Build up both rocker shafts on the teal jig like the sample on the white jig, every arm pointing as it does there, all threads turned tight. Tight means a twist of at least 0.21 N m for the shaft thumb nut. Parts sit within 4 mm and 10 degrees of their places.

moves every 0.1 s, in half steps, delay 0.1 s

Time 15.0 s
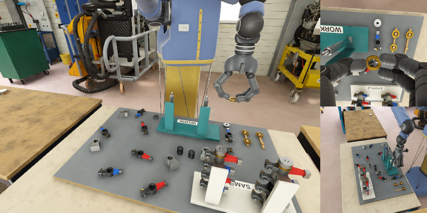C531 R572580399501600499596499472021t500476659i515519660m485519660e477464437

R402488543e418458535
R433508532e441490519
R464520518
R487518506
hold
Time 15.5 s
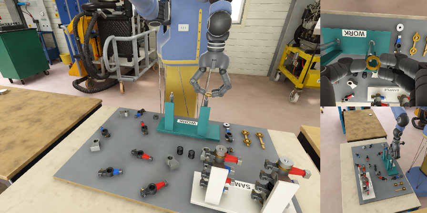C531 R553580407500600500596500472021t500476659i515519660m485519660e457458444

hold
R501496504
hold
hold
R499506506
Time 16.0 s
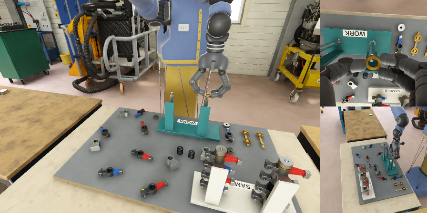C531 R553580407500600500596500472021t500476659i515519660m485519660e457458444

R497516507
R497520506
R499518504
R501516504
R504516503498498500500
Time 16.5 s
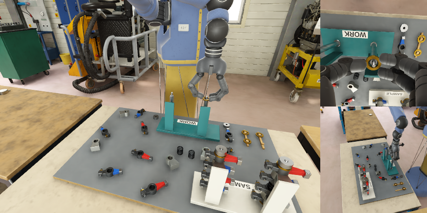C531 R552585408500600500596500472021t500476659i515519660m485519660e456461443

R504522503491498502500
R503528505483500505500
R503534507472500509500e522502492
R503542507465500512500e539500489
R505544507463500511500
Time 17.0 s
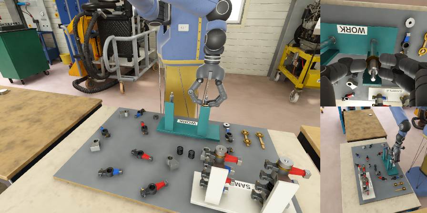C531 R552594408495599484596500472021t500476659i515519660m485519660e459463441

R504544509463500511500
R503542507470500509500
R503544507480500506500
R503542505489500504500e527528485
R501542504e517530487
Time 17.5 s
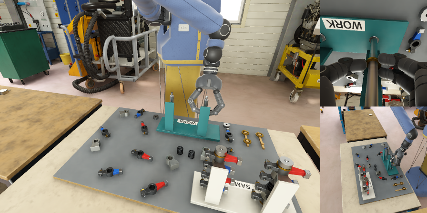C531 R552606408488591460596500472020t500476659i515517659m485520661e473467437

R501544504e508536487
R501544504e504536489
R504544503498500500500
R504540503
R501534504i500499500m500495498
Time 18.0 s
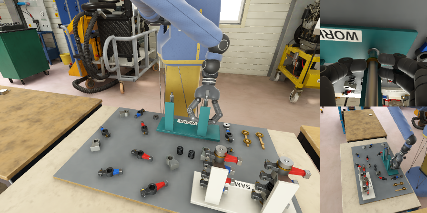C531 R552619408488590458596500472020t500476659i515516659m485520661e477475434

R501524504
R502510502
hold
R502498502
Rt500503499m500496498
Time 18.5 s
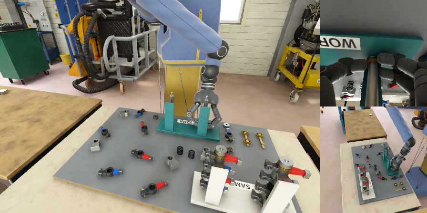C531 R552623408488590458596500472019t500476659i515516659m485520661e478480432

Rt500502499m500497498
Rt500501500m500499500
Rt500499500i500501500m500501500
Rt500497500i500503500m500502500
Rt500496500i500504500m500504500
Rt500494500i500510501m500507500
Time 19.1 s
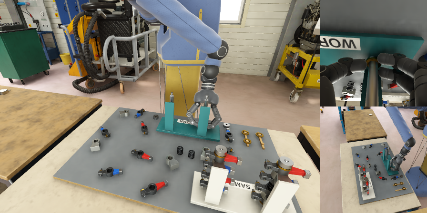C531 R552623408488590458596500472021t500475659i515517659m485521661e478480432

Rt500497500
Rm500504499
Ri500503500
Ri500502500
Rt500501500
hold
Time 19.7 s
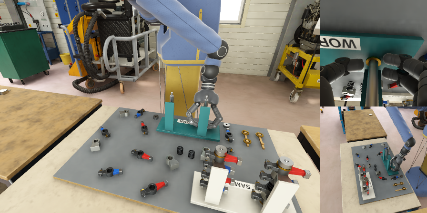C531 R552623408488590458596500472034t500471659i515527660m485527660e478480432

hold
R502474502t500499499i500502500m500501500
R502448502e494462511
R502420502
R502400502t500499500
R502384500e476424528
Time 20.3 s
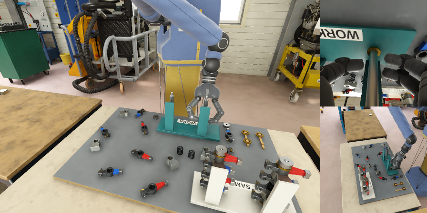C531 R552613408488590458596499472035t500470658i515529660m485528660e476472435

R502378500e482418533
R504378501e479422537
R504388501e479430537
R504412501e495430536
R512438500502500500500e514434531
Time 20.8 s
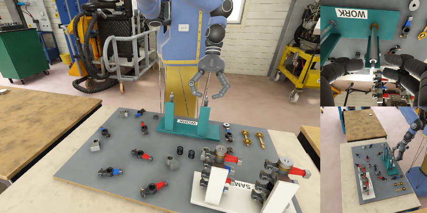C531 R552582408489590458596499472036t500470658i515529660m485528660e470450444

R535472496506500499500e528468511
R561496491511500498500e538504491
R582524485517500497500e552534473
R599540482520500494500e564552463
R607554484520500494500e573564461
